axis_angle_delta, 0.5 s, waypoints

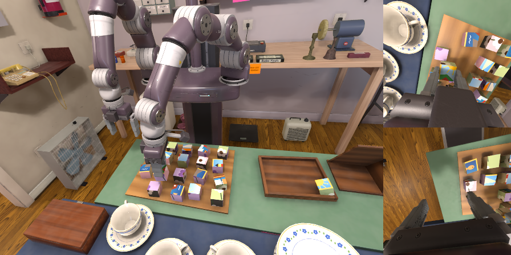R 364 -221 914, 0 -1 -100, 1 100 -1, 94. L 496 -34 875, 0 -8 -100, -100 -9 1, 38. Base. Camera 894 202 1357, -78 -22 -59, -20 98 -9

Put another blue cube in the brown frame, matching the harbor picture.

right position: 4.4 11.6 -3.3; rotation: 0.55 -0.03 0.83 0.9; gripper: 5.6
left position: -2.3 12.4 -0.1; rotation: 0.21 0.02 0.98 21.1; gripper: 2.8
base: 0.0 0.0 0.0
